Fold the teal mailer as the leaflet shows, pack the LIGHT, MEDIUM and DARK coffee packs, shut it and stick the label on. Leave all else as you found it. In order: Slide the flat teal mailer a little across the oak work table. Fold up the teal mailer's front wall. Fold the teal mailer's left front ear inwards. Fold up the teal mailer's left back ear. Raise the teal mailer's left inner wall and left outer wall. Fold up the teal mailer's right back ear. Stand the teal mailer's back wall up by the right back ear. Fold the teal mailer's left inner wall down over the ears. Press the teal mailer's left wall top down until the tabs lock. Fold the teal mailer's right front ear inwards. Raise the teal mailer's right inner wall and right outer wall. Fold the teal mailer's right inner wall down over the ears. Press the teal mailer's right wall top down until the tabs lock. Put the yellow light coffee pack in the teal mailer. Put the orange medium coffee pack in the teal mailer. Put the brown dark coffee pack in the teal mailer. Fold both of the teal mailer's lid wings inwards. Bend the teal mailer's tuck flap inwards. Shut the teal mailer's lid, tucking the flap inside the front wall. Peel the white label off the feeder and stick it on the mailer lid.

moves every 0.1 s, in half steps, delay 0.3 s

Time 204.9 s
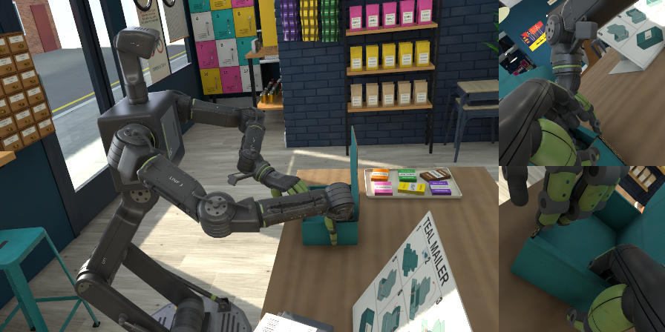C524 R540670492500600505519495598021t514529625i521565626m504565626r488565621l473567609e465622457 L515652500536586464439552561033t515477624i521429626m504430625r488428621l473427609e487614609

Lt500508501i501490502m501494501r500506498l500501500
Lt500521502i502479502m501482502r500518487l503514496
Lt500526500i503470499m502472501r501530467l506531480
Lt500527497m502471499r502526453l506533462
Li501486497r501513460l502519460
Ll500505474
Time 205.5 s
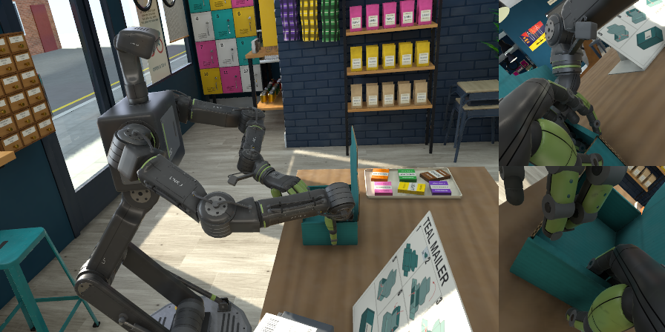C524 R540670492500600505519495598021t514529625i521565626m504565626r488565621l473567609e465622457 L515652500536586464439552561069t515495626i522409628m505413627r488447607l476442604e487614609

Lr501499492l500499487
Lm500499500
Lr500500498l501500496
Lr500500499l501500498
